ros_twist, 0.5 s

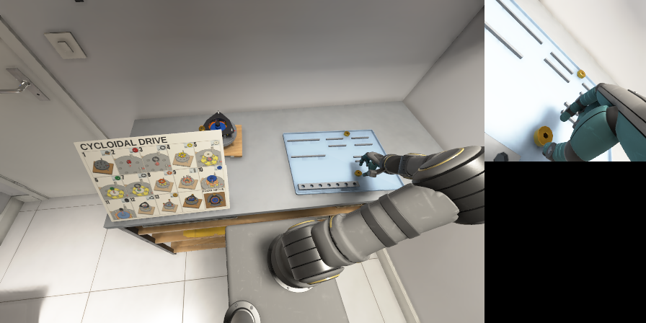R 346 -357 52, 0 0 -100, 99 -17 0, 21, tips 13 16 104, 13 62 105, 6 36 62. Base. Head -6 57. Camera 9 150 690, 55 -6 -83, -10 -99 0

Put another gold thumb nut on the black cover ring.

twist: {linear: {x: 0.004, y: 0.000, z: -0.038}, angular: {x: 0.00, y: 0.02, z: 0.02}}
gripper: {position: 0.021}
thumb: {thumb_x: 0.000, thumb_y: 0.000, thumb_z: 0.000}
index: {index_x: 0.000, index_y: 0.000, index_z: 0.000}
middle: {middle_x: 0.000, middle_y: 0.000, middle_z: 0.000}
cmd_vel: {linear: {x: 0.000, y: 0.000}, angular: {z: 0.000}}
head: {pan: 0.00, tilt: 0.00}
